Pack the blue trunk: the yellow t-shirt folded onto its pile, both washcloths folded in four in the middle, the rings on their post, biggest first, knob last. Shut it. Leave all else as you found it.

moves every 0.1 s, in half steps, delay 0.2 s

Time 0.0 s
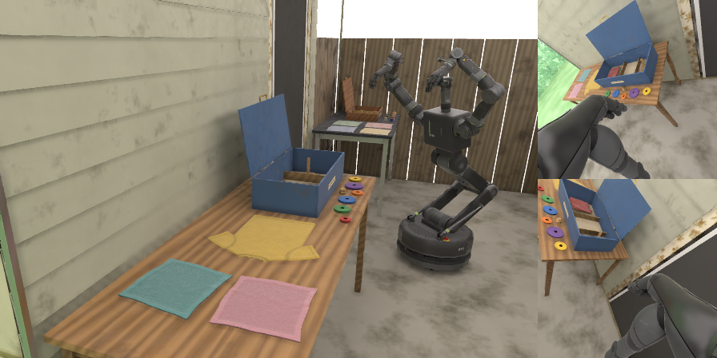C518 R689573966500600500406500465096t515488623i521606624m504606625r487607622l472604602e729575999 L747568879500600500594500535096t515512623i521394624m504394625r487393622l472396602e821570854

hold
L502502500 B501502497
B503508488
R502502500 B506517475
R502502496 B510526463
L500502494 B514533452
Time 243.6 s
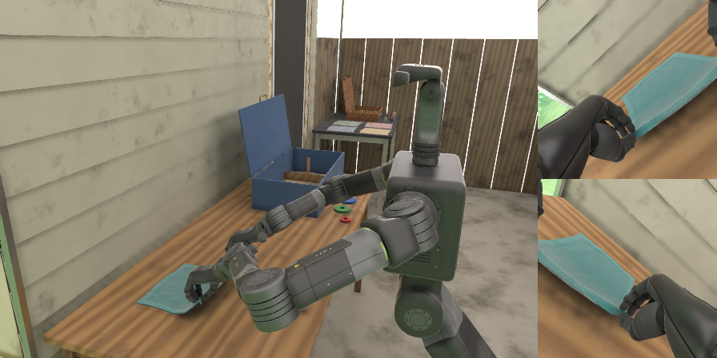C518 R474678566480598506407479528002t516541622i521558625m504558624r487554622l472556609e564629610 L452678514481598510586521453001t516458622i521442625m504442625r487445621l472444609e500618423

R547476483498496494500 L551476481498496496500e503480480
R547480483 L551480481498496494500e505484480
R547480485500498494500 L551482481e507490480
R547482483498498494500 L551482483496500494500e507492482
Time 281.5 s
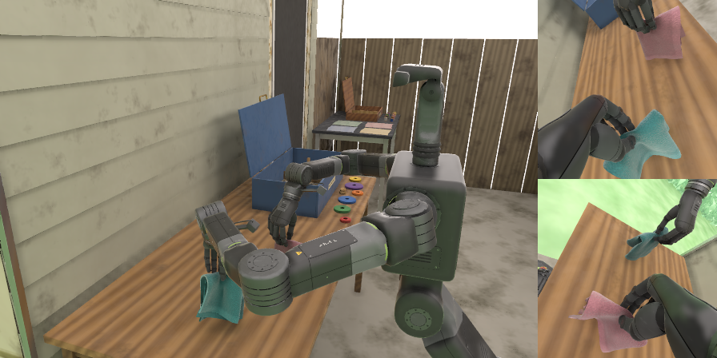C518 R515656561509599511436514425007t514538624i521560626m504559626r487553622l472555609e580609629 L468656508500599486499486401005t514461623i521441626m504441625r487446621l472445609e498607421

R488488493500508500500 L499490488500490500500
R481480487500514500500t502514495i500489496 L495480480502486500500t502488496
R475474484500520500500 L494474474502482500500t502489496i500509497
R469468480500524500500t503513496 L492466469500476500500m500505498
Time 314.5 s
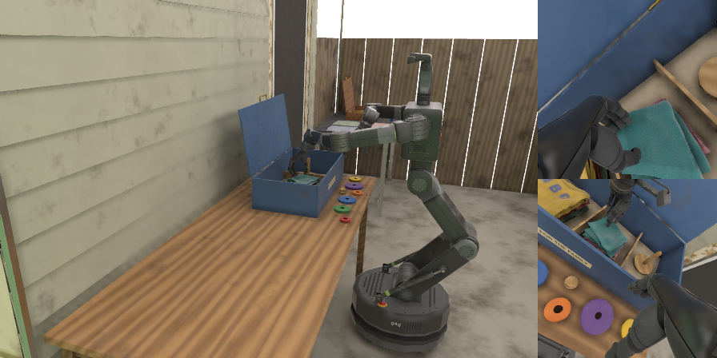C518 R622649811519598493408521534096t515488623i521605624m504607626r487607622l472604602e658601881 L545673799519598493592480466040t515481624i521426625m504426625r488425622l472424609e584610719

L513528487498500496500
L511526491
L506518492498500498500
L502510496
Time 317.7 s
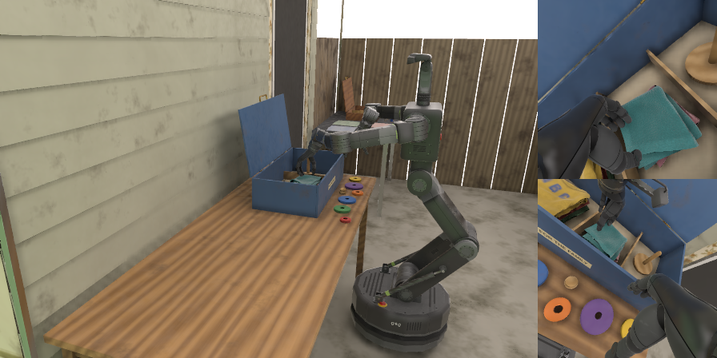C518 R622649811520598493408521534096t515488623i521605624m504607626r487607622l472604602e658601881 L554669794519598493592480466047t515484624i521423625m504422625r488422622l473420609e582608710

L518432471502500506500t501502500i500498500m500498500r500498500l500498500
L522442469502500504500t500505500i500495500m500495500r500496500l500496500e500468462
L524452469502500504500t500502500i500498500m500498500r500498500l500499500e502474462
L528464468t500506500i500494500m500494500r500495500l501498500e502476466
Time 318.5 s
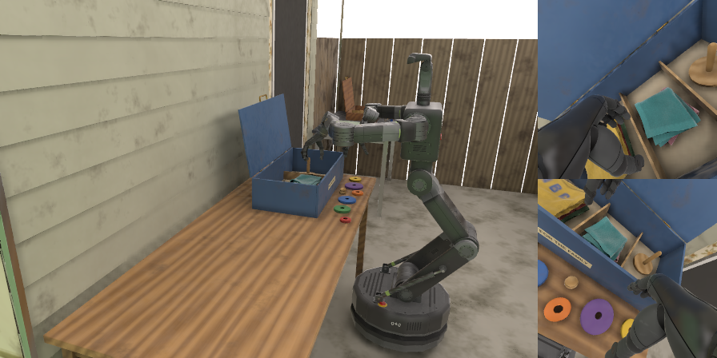C518 R622649811520598493408521534096t515488623i521605624m504607626r487607622l472604602e658601881 L562646783513599495593486465063t515492624i521414625m504414625r488414622l473413609e582597697

L548482461t500502500i500498500m500498500r500498500l500498499
L550486461498500498500t500507500i500493500m500493500r500493500l500494498
L550490463t500502500i500498500m500498500r500498500l500497499
L552496463498502496500t500507500i500493500m500493500r500494500l500493497
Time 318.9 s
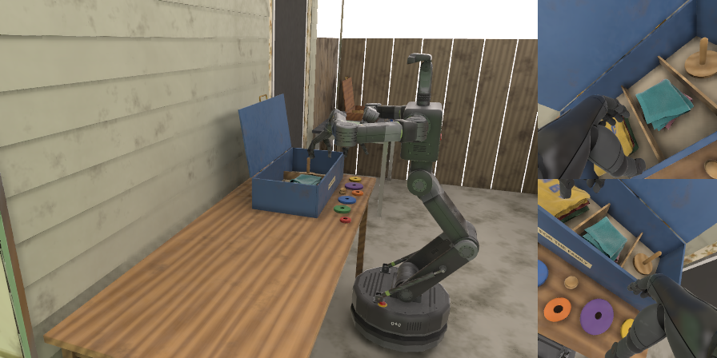C518 R622649811519598493408521534096t515488623i521605624m504607626r487607622l472604602e658601881 L570642776513599495593486465073t515497624i521409626m504409625r487409621l473409608e583595690

L554500465498504496500t500502500i500498500m500498500r500498500l499496498
L554506467498506496500t500507500i500494500m500493500r500493500l499493497e510496473
L558512469498506496500t500502500i500498500m500498500r500498500l499496498e509498477
L558518469498506496500t500506499i500495499m500493500r500493500l499493497e509502477
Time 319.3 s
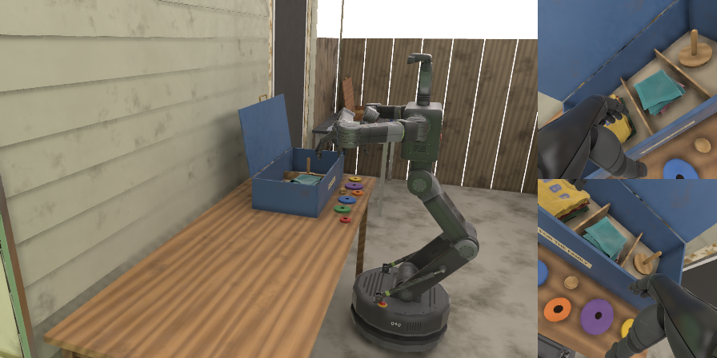C518 R622649811519598493408521534096t515488623i521605624m504607626r487607622l472604602e658601881 L580640768515599494592484465085t515503624i521403626m504404625r487403622l473405607e585595684

L560524468498508496500t500502500i500498500m500497500r500497500l500497498
L556526471498508496500t500505499i500495499m500494500r500494500l500495497
L550526475498506496500t500501500i500499500m500499500r500499500l500499500
L539522482498504496500t501503499i500497499m500496500r500497500l500498499
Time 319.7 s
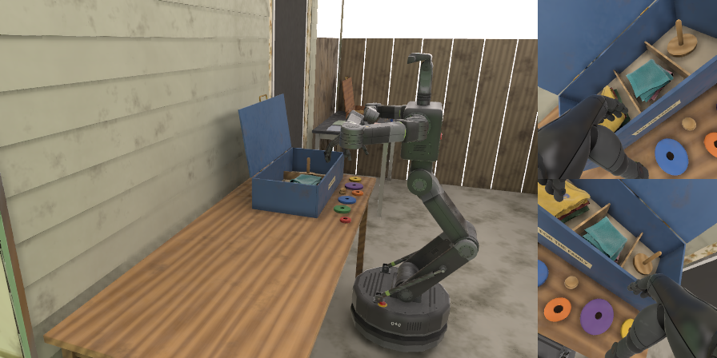C518 R622649811519598493408521534096t515488623i521605624m504607626r487607622l472604602e658601881 L592643762517598493590482461095t515508624i521399625m504398625r487397622l472399604e587596679

L529516488r500498500
L514508493l500498499
L506504496t500501500
hold
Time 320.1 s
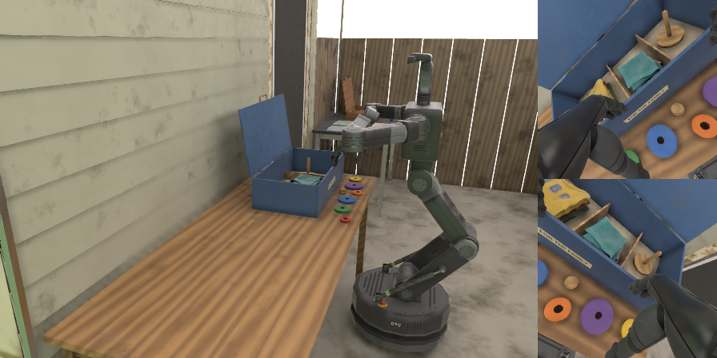C518 R622649811519598493408521534096t515488623i521605624m504607626r487607622l472604602e658601881 L600647758518598491588480458096t515511623i521395624m504394625r487394622l472397603e588598676

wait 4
L500502502
hold
hold
hold
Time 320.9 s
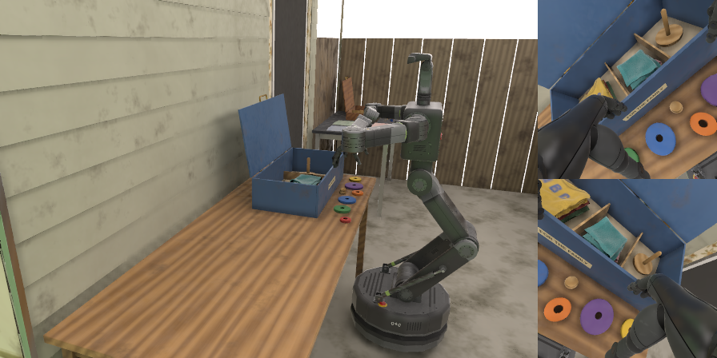C518 R622649811519598493408521534096t515488623i521605624m504607626r487607622l472604602e658601881 L600647758519598491588479458096t515512623i521395624m504393625r487393622l472395602e588598676

Rt501499500i500502499
Rt501493497i500509496m500504497r500502499l500501500
Rt500485492i500516491m500512492r500509495l499505497
Rt501480487i500522486m500518488r500517490l499509494
Rt500483487i500520485m500518487r500518487l498517486
Rt500489490i500512488m500513489l498517484
Rt499495495r500507493
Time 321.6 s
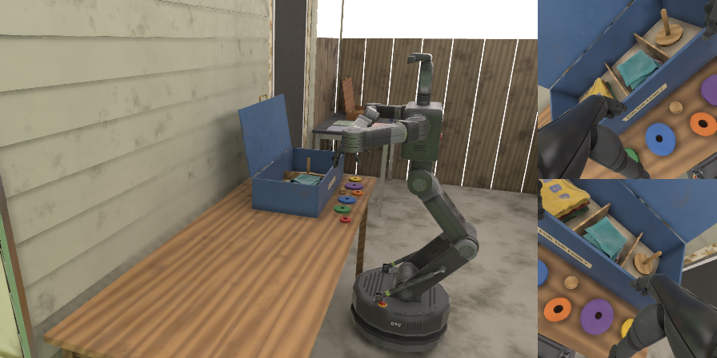C518 R622649811519598493408521534096t515475616i521618619m504617619r487615617l471608600e658601881 L600647758519598491588479458096t515512623i521395624m504393625r487393622l472395602e588598676

Rt497498498r500505495l499506493
Rt500499499r500504497
Rt500502501i500499501m500500501r500502499l501500500
R504502498t501504503i500497502m500499501l500500501
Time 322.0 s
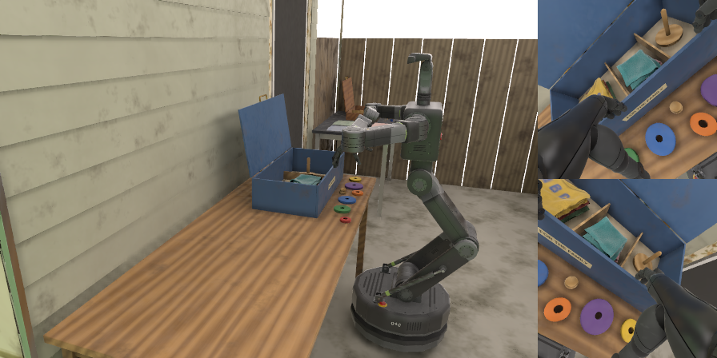C518 R622649811519598493408521534096t515464607i521629607m504630608r487628606l469624584e658601881 L600647758519598491588479458096t515512623i521395624m504393625r487393622l472395602e588598676

R506502498t501500500i500500501m500500501r500497502l501498503
R508502496500500502500t500502502i500499501m500499501
R508504496t500500501i500499501m500498502r500498502l501498503
R508508496502500502500t500502502i500499501m500499500r500497503
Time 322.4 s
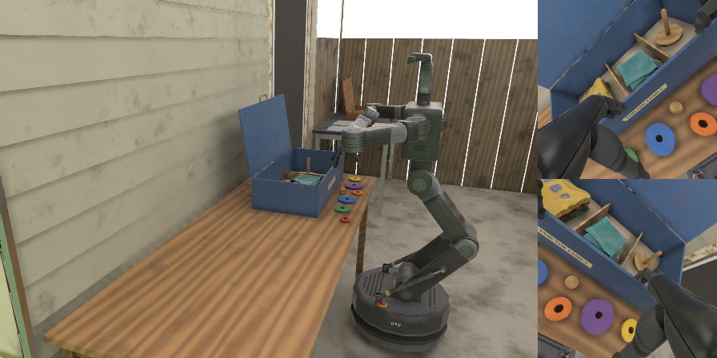C518 R622649810519598493408521534096t515466608i521628608m504629609r487630605l470624585e658601881 L600647758519598491588479458096t515512623i521395624m504393625r487393622l472395602e588598676

R506510496502500502500t500503502i500497502m500499501r500495504l501497504
R506512496502500504500t500504503i500496504m500496504r500496503
R506514498t500504503i500495504r500495504l501496504
R504518498502500504500t500503503i500495504m500495504r500496503
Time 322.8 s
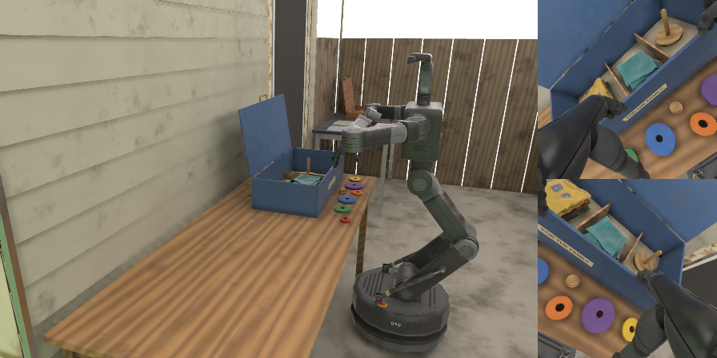C518 R623650810518598494408519534096t515467610i521627609m504628610r487626609l471620589e658602881 L600647758519598491588479458096t515512623i521395624m504393625r487393622l472395602e588598676

R502526498502500506500t500504503i500494504m500494504r500496504l501496504
R500540498503500510500t500502501i500495504m500494504r500496503l500497503
R500554500503500510500t500505504i500496504m500495504r500495503l500496504
R500562500503500510500t500507504i500496503m500495503r500495503
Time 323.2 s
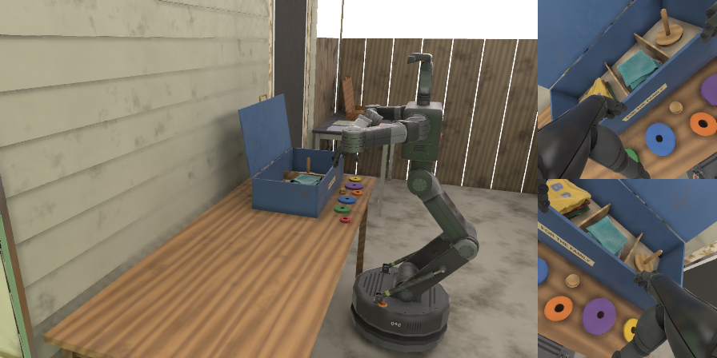C518 R624653809515599494408516535096t515472614i521621614m504623615r487621613l472616593e658604881 L600647758519598491588479458096t515512623i521395624m504393625r487393622l472395602e588598676

R498566502503500510500t500508505i500494504m500495504r500496503l500496503
R498566502503500510500t500503502i500496502m500499500e506536494
R498568502504500508500t500498498i500494503m500498501r500498501
R498568500502500508500t500495497i500498500m500498501
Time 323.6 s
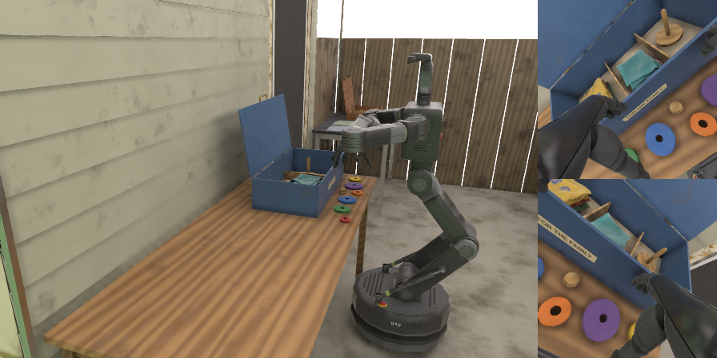C518 R623664809508600497407509535096t515479618i521615619m504616619r488615617l472612597e659612880 L600647758519598491588479458096t515512623i521395624m504393625r487393622l472395602e588598676

R496568500502500506500t500502501i500499501m500497503r500499501
R496564502502500506500t500503502
R496554502502500506500t500504502e504524492
R498540500t500499499i500499500m500499500r500499500
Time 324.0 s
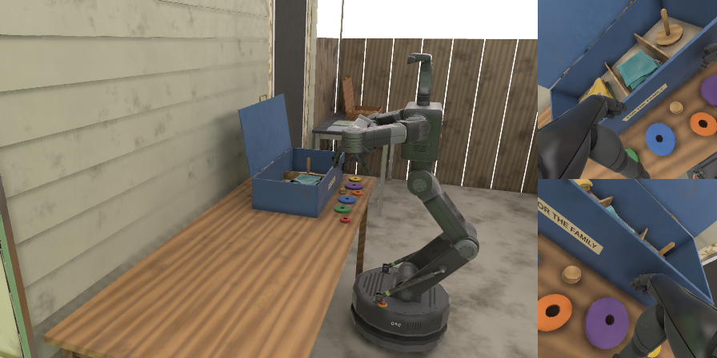C518 R623677810503600499406503535096t515477617i521611621m504614621r488613618l472610598e661619879 L600647758519598491588479458096t515512623i521395624m504393625r487393622l472395602e588598676

R500526500502500502500t500501501
Rt500501501
hold
hold
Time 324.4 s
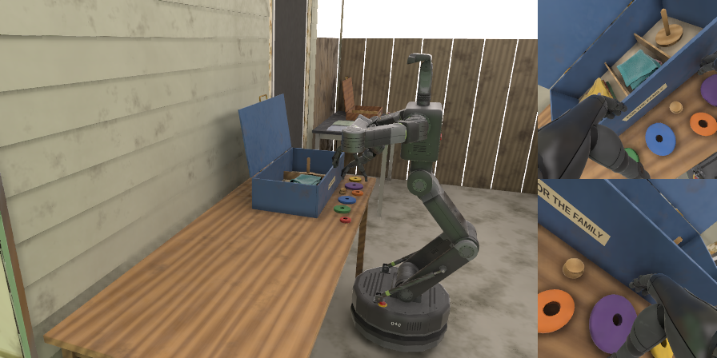C518 R622686810500600500406500535096t515480619i521611621m504612622r488612619l472610598e662623878 L600647758519598491588479458096t515512623i521395624m504393625r487393622l472395602e588599676

R500512500t500502501i500501500l500499501
R500522500i500499501m500499501r500499501
R500530500t500505501m500499500
R500528502t500501500m501500500l500498501
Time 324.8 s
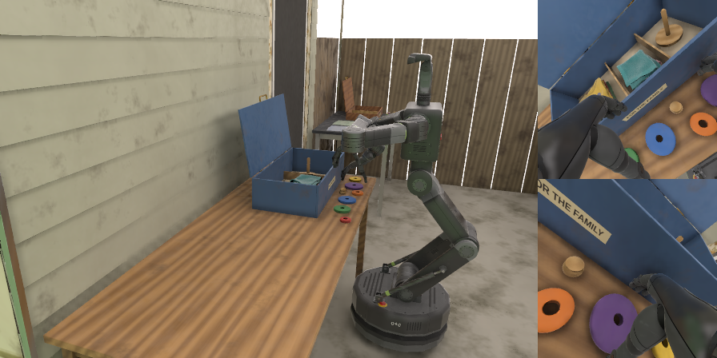C518 R622687810500600500406500535096t515482620i521612621m504612622r488612618l472610598e662624877 L600647758519598491588479458096t515512623i521395624m504393625r487393622l472395602e588598676

R500528502m500499500
R500526500m500499501
R500518500
R500508500
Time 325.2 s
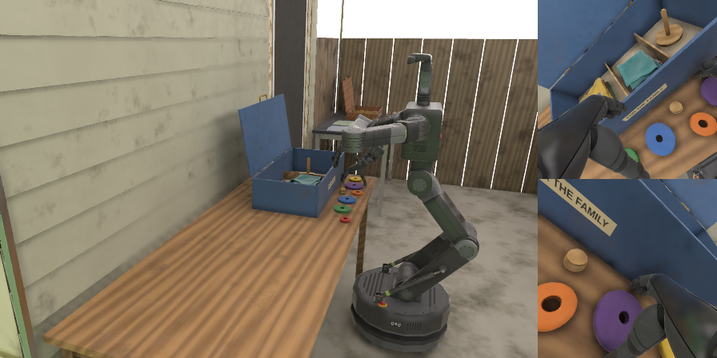C518 R622693810501600500406500535096t515484621i521610622m504611622r488611619l472608600e663626877 L600647758519598491588479458096t515512623i521395624m504393625r487393622l472395602e588598676

hold
Rt500502501i501497501m500497501r500497502l500498502
Ri500498501m500499500
Rt500508502i500495501m500498500r500497501
Rt500501501i500501500m500501500
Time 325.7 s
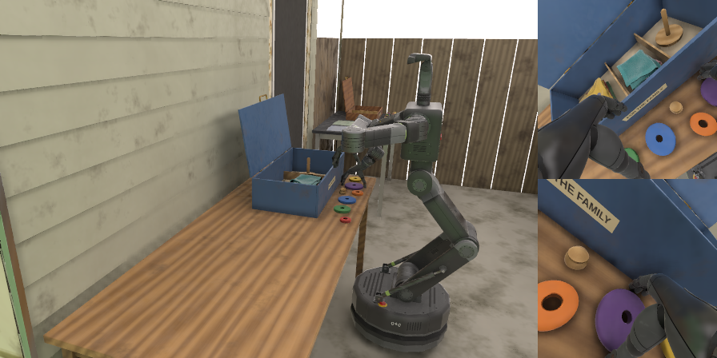C518 R622694810500600500406500535096t515484621i521610622m504610623r488611620l472608600e663627876 L600647758519598491588479458096t515512623i521395624m504393625r487393622l472395602e588598676

Rt500505502i500498501m500498501
Rt500510502i500496501m500497501
Rt500512502i500493502m500495501r500498501l500498501
Rt500512502i500494502m500496501r500495501l500496502
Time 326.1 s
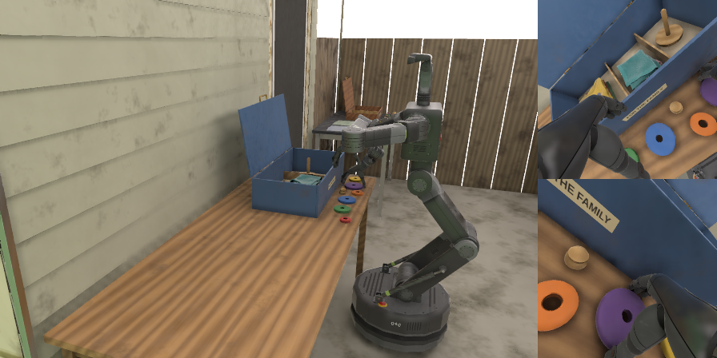C518 R622694810500600500406500535096t515488623i521608623m504609624r488608621l472606601e663627876 L600647758519598491588479458096t515512623i521395624m504393625r487393622l472395602e588598676

Rt500504501i500503499m500502500r500498501l500498501
Rt500509502i500501500m500501500r500498500l500499501
Rt500513502i500497501m500498500
Rt500518502i500491503m500494501
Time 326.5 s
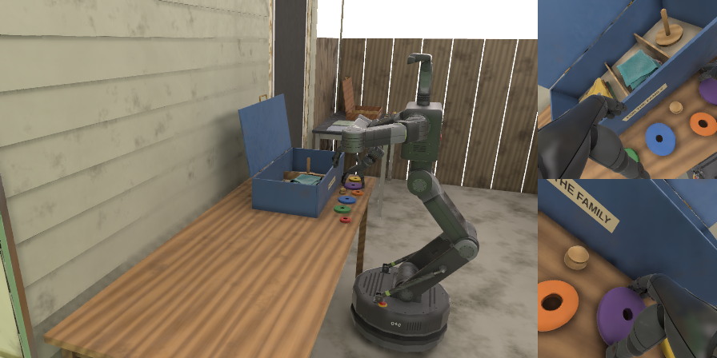C518 R622694810500600500406500535096t515493624i521606624m504607625r488604622l472602603e663627876 L600647758519598491588479458096t515512623i521395624m504393625r487393622l472395602e588598676

Rt500518502i499489503m500493501r500497501
Rr500496501
hold
hold
R502498500
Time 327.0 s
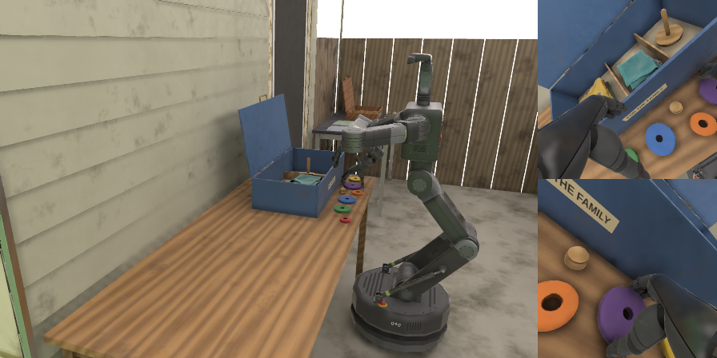C518 R622694810501600500406500535096t515496625i521607623m504607624r488604622l472602603e663627876 L600647758519598491588479458096t515512623i521395624m504393625r487393622l472395602e588598676

R500490500
R500478500e494486504
R500470500e494480506
R500462500e494478506
R500458500e496480506
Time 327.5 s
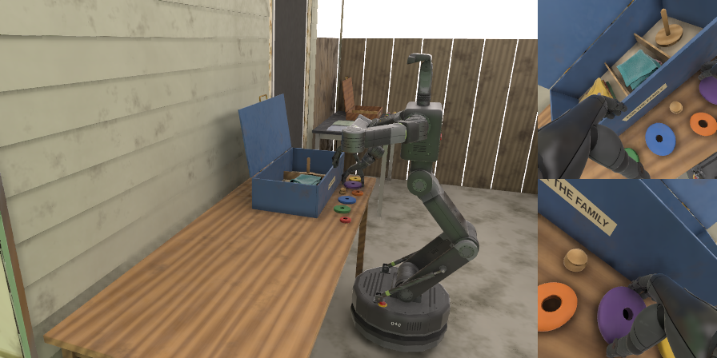C518 R622691810500600500406500535096t515496625i521607623m504607624r488604622l472602603e663626877 L600647758519598491588479458096t515512623i521395624m504393625r487393622l472395602e588599676

R500458500e494482506
R502464500e496484504
R500474500e496486504
R500482500e496490502
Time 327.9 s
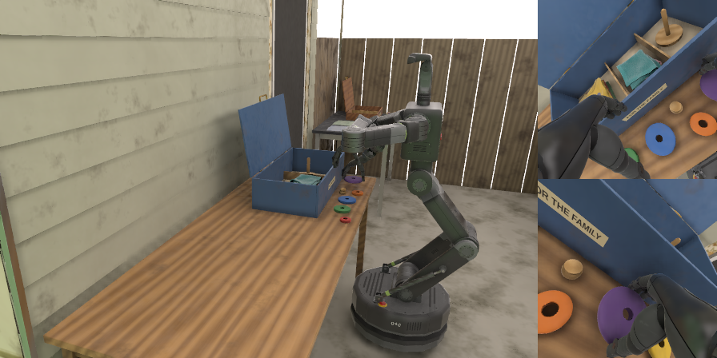C518 R622683810500600500406500535096t515496625i521607623m504607624r488604622l472602603e662622878 L600647758519598491588479458096t515512623i521395624m504393625r487393622l472395602e588598676

R500492500e498496500
Re500498500
hold
hold
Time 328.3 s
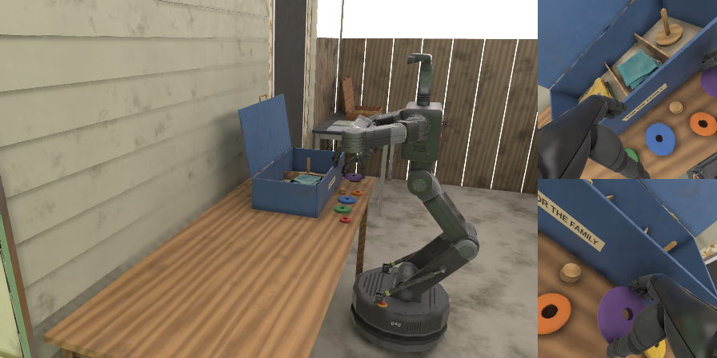C518 R622680810500600500406500535096t515496625i521607623m504607624r488604622l472602603e661621878 L600647758519598491588479458096t515512623i521395624m504393625r487393622l472395602e588599676

hold
R502490500
R500478500498500498500t499517501m501494501
R500462500496500496500
R500452502496500492500
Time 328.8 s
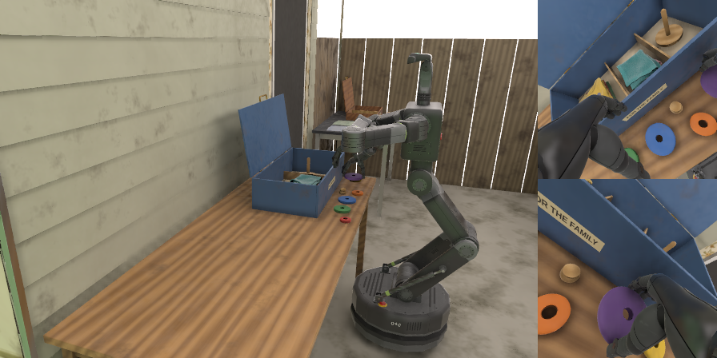C518 R622679810500600500406500535096t515496625i521607623m504607624r488604622l472602603e661620878 L600647758519598491588479458096t515512623i521395624m504393625r487393622l472395602e588598676

R498438502497500490500e490456507
R496430504497500488500e487448509
R496424504497500488500e491446511
R496422508497500488500e496448508
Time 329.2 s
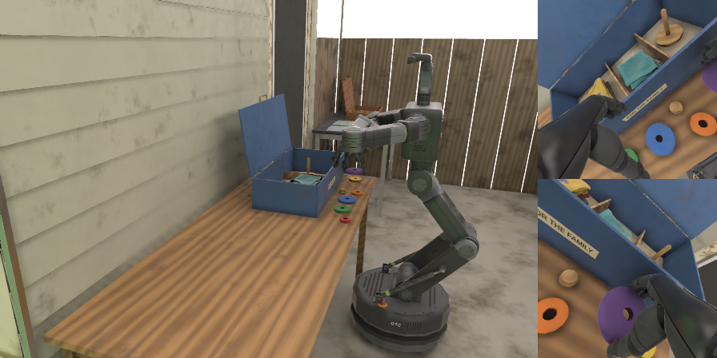C518 R622670811505600498406505535096t515496624i521606623m504607625r488604622l472602603e661615880 L600647758519598491588479458096t515512623i521395624m504393625r487393622l472395602e588598676

R491422509495500488500e501446510
R487428511495500488500
R477440517
R468456524
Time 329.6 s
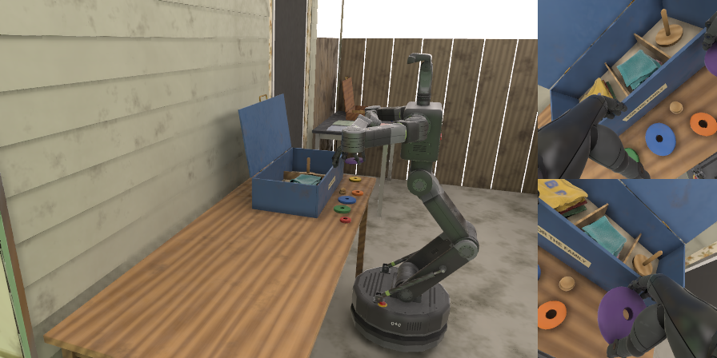C518 R621655812513599495407514535096t515496624i521606623m504607625r488604622l472602603e660604882 L600647758519598491588479458096t515512623i521395624m504393625r487393622l472395602e588598676

R452470533
R440480538502500502500
R433488542502500504500
R433494542502500508500
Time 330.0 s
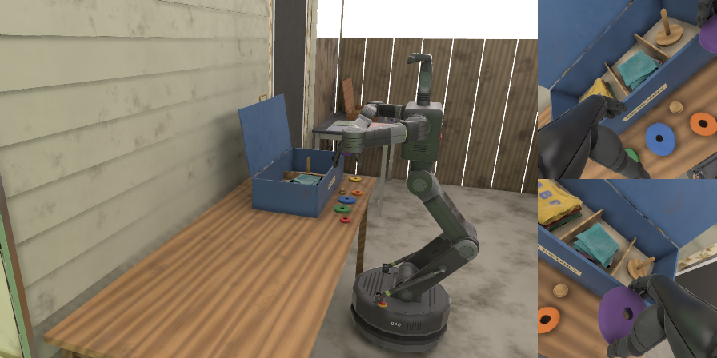C518 R615645816516598494408518535096t515496624i521606623m504607625r488604622l472602603e661598883 L600647758519598491588479458096t515512623i521395624m504393625r487393622l472395602e588598676

R435498542504500508500e506496504
R437504542504500508500e504496502
R439504542504500508500
R439506542503502510500
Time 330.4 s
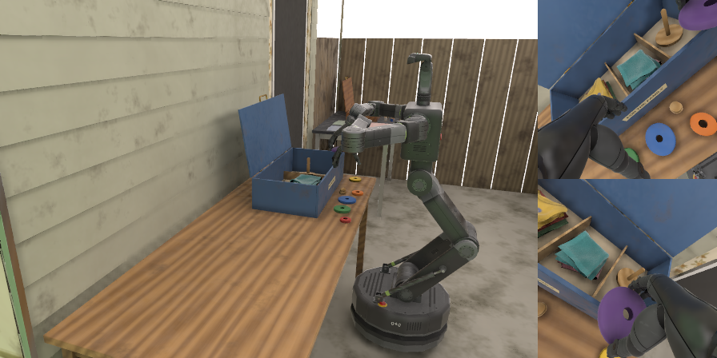C518 R602643824513599495407514535096t515496624i521606623m504607625r488604622l472602603e663598884 L600647758519598491588479458096t515512623i521395624m504393625r487393622l472395602e588598676

R439506540503502510500
R440508538504500508500
R438508538504500508500
R438512538
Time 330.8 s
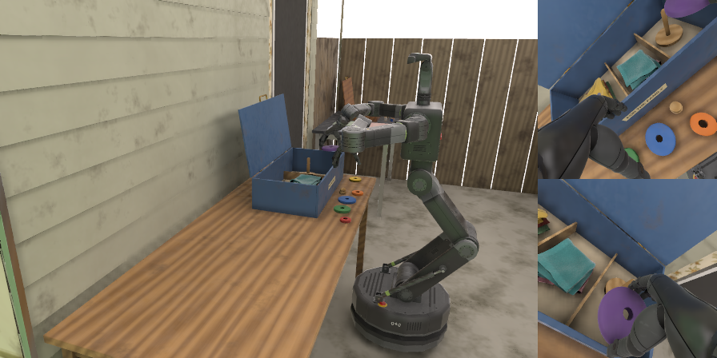C518 R589644833508600497407508535096t515496624i521606623m504607625r488604622l472602603e663598884 L600647758519598491588479458096t515512623i521395624m504393625r487393622l472395602e588598676

R436514536502500506500e483504489
R436518536502500506500e479502487
R438522534502500506500
R442526533502500506500
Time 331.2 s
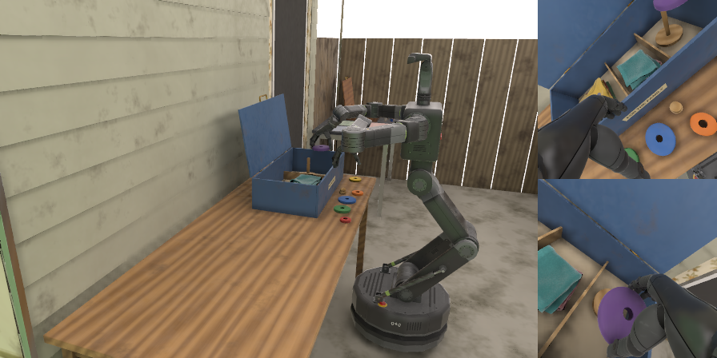C518 R576646841504600499407504535096t515496624i521606623m504607625r488604622l472602603e660599882 L600647758519598491588479458096t515512623i521395624m504393625r487393622l472395602e588598676

R454532525
R467536520502500504500
R477536513
R485528509
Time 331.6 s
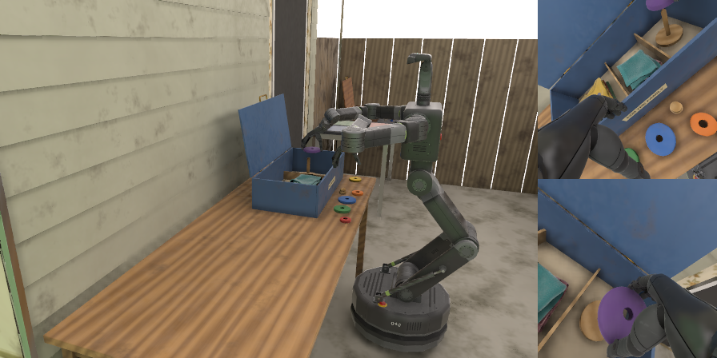C518 R565651847501600499406501535096t515496624i521606623m504607625r488604622l472602603e656602880 L600647758519598491588479458096t515512623i521395624m504393625r487393622l472395602e588598676

R494516504
Rt500517502i498490503r501497501
hold
hold
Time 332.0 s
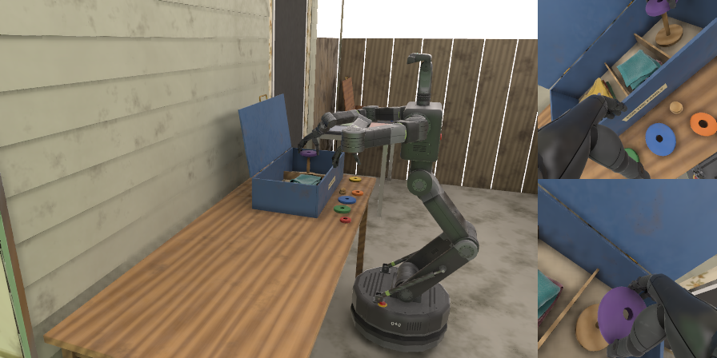C518 R561657849500600500406500535096t515496624i521606623m504607625r488604622l472602603e654604878 L600647758519598491588479458096t515512623i521395624m504393625r487393622l472395602e588598676

hold
Ri499490502r501499500
hold
hold
R502502500
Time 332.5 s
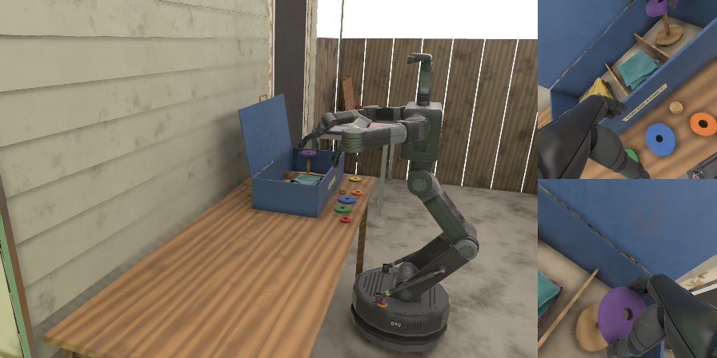C518 R561657849500600500406500535096t515495624i520606624m504607625r488603622l472602603e654605878 L600647758519598491588479458096t515512623i521395624m504393625r487393622l472395602e588598676

R502506500
R502512498
R502516498
R502518496
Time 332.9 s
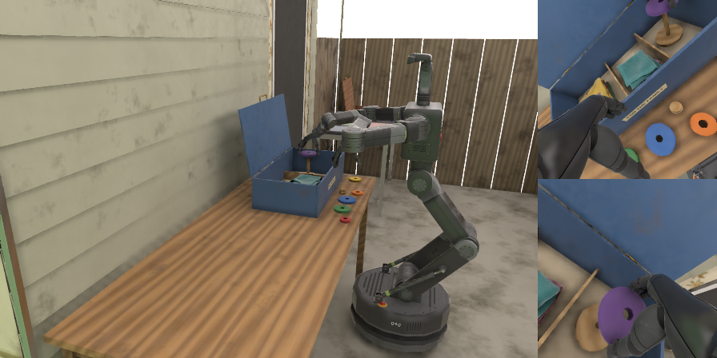C518 R561657849500600500406500535096t515495624i521606623m504607625r488604622l472602603e655605878 L600647758519598491588479458096t515512623i521395624m504393625r487393622l472395602e588598676

R502520498r500498500
R502522498
R502522500
R500520500
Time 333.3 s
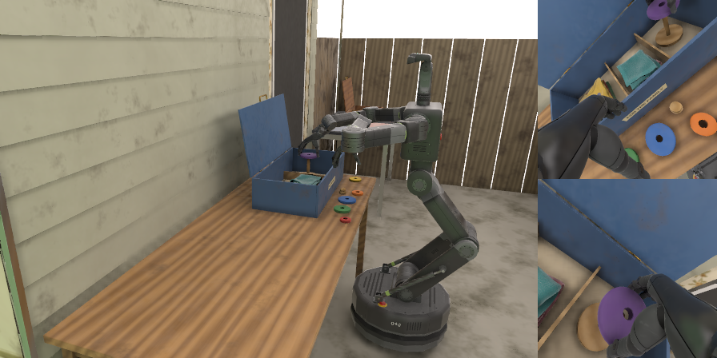C518 R561661849500600500406500535096t515495624i521606623m504607625r488604622l472602603e655606878 L600647758519598491588479458096t515512623i521395624m504393625r487393622l472395602e588598676

R500518500t501518502r500497501
R502514500
R502510500
hold
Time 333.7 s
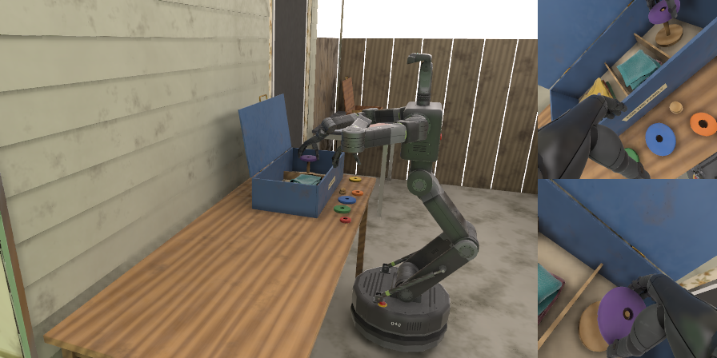C518 R561665849500600500406500535096t515495624i521606623m504607625r488603622l472602603e654608877 L600647758519598491588479458096t515512623i521395624m504393625r487393622l472395602e588598676

hold
hold
R500506498
R500512498
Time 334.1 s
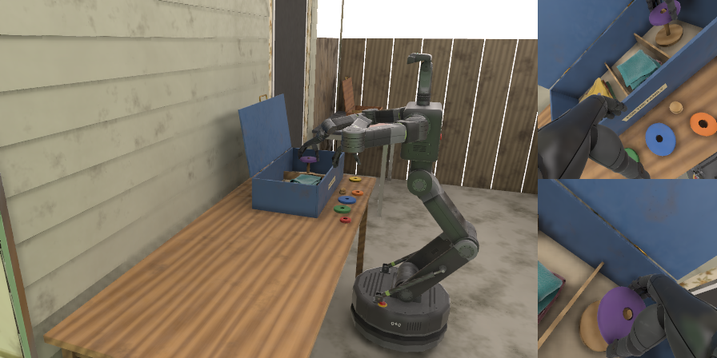C518 R561666849500600500406500535096t515495624i521606623m504607625r488603622l472602603e655609877 L600647758519598491588479458096t515512623i521395624m504393625r487393622l472395602e588598676

R502522500e498504498
R502530500e500506498
R502538500
R502542498
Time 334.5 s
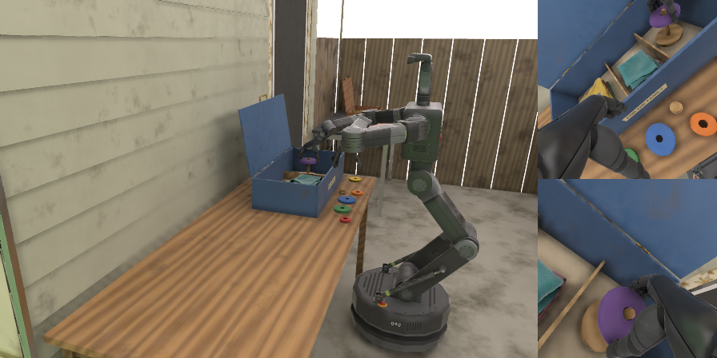C518 R561669849500600500406500535096t515495624i521606623m504607625r488603622l472602603e654610877 L600647758519598491588479458096t515512623i521395624m504393625r487393622l472395602e588598676

R502542498t499517502r500498500
R500536500
R502528500
R502518500
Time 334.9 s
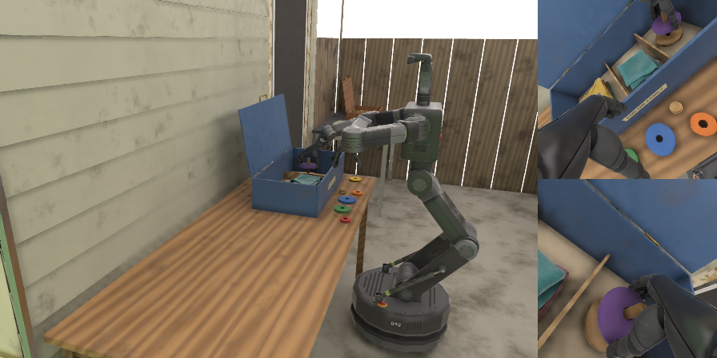C518 R561676849500600500406500535096t515495624i521606623m504607625r488603622l472602603e654613876 L600647758519598491588479458096t515512623i521395624m504393625r487393622l472395602e588598676

R502510500
Rt500513502i500493502m501496501
R500502500t500504501i500498501m500499500r500499500
Rt500499500i500501500m500501500r500501500
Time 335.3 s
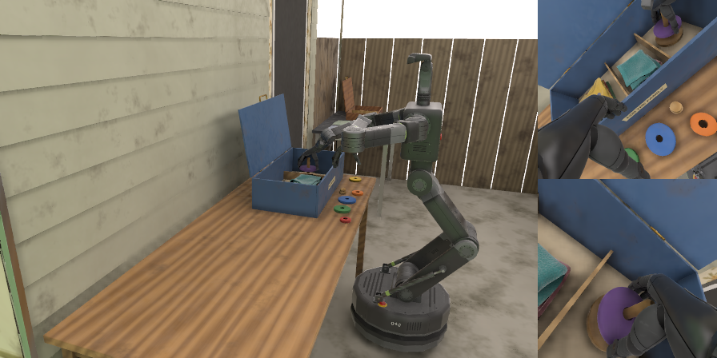C518 R561680849500600500406500535096t515495624i521606623m504607625r488603622l472602603e654615875 L600647758519598491588479458096t515512623i521395624m504393625r487393622l472395602e588598676

Rt500499500i500501499m500502499r500502500l500501499
Rt500499500i500502498r500503500l500502499
Rt500497499i500503498m500502498r500504499l500503498
Rt500494498i500503499m500501500
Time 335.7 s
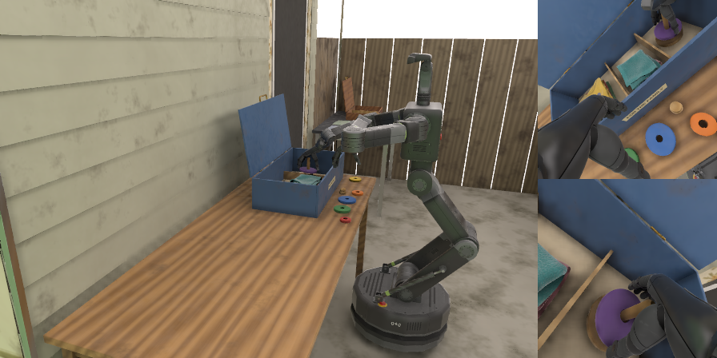C518 R561680849500600500406500535096t515493624i521606623m504608624r488605622l472602604e654615875 L600647758519598491588479458096t515512623i521395624m504393625r487393622l472395602e588598676

Ri500501501m500499501
Rt500495499i500500501m500499501r500502500l499504498
Rt500495498i500501499m500501499r500503499l499507496
Ri500500499m500502499l499506496
